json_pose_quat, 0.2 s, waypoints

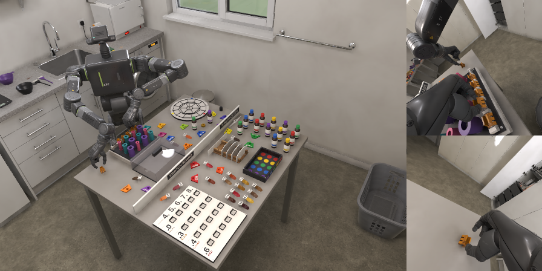R 639 -136 59, 0 -1 -100, 46 -89 1, 19, tips 15 23 124, 15 71 125, 6 43 74, -10 40 66, -21 39 60. L 398 68 105, 0 0 -100, -64 77 0, 4, tips 15 -32 124, 16 -58 126, 6 -45 63, -10 -43 56, -22 -42 51. Base. Camera 2068 181 1313, -76 16 -63, 25 97 -6
{"right": {"position": [0.639, -0.136, 0.059], "rotation": [0.003, 0.972, 0.234, 0.001], "gripper": 0.019, "thumb": [0.015, 0.023, 0.124], "index": [0.015, 0.071, 0.125], "middle": [0.006, 0.043, 0.074], "ring": [-0.010, 0.040, 0.066], "little": [-0.021, 0.039, 0.060]}, "left": {"position": [0.398, 0.068, 0.105], "rotation": [0.000, 0.342, -0.940, 0.000], "gripper": 0.004, "thumb": [0.015, -0.032, 0.124], "index": [0.016, -0.058, 0.126], "middle": [0.006, -0.045, 0.063], "ring": [-0.010, -0.043, 0.056], "little": [-0.022, -0.042, 0.051]}, "base": [0.000, 0.000, 0.000]}

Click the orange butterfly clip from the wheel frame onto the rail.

{"right": {"thumb": [0.015, 0.022, 0.124], "little": [-0.022, 0.040, 0.058]}, "left": {"position": [0.399, 0.068, 0.091], "rotation": [0.002, 0.336, -0.942, 0.001], "gripper": 0.000, "thumb": [0.018, -0.047, 0.119], "index": [0.018, -0.044, 0.121], "little": [-0.021, -0.041, 0.051]}}
